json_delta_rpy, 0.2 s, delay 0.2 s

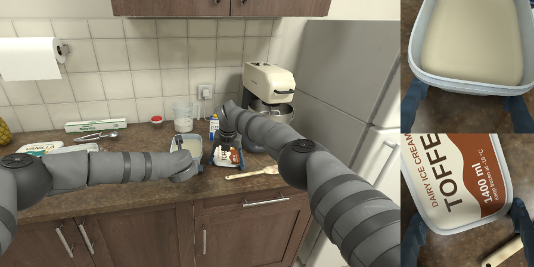R 775 -177 15, 18 -7 -98, -36 -93 0, 120. L 748 -8 23, 75 -8 -66, -10 -99 0, 103. Camera 111 -8 543, 87 -8 -49, -9 -100 0

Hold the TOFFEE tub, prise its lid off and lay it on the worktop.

{"right": {"position": {"x": 0.1, "y": -0.3, "z": 0.2}, "grip": 1.00}, "left": {"grip": 1.00}}
